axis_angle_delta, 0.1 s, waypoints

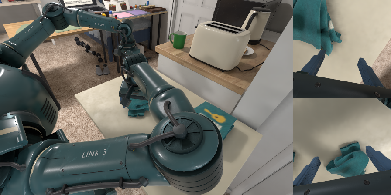R 408 -137 128, 14 12 -98, -65 76 0, 105. L 547 93 137, 7 -3 -100, -9 99 -4, 75. Base. Camera 145 -469 553, 50 55 -67, 75 -66 3

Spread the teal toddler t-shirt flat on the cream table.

right position: 0.4 1.1 -1.6; rotation: 0.58 -0.40 0.71 1.6
left position: 1.5 -1.1 -1.3; rotation: -0.10 -0.09 0.99 11.6
base: -0.1 0.0 0.0
